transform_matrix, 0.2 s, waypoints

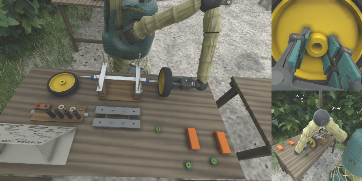R 437 -488 112, -94 -34 0, -34 94 0, 33. Base. Camera 376 -1086 768, -14 56 -82, 93 35 8
matrix: 0.000 -0.341 -0.940 0.437 0.002 0.940 -0.341 -0.488 1.000 -0.002 0.001 0.112; gripper: 0.033
base: 0.000 0.000 0.000

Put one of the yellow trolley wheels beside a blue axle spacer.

matrix: 0.012 -0.332 -0.943 0.428 0.006 0.943 -0.332 -0.491 1.000 -0.002 0.013 0.112; gripper: 0.021
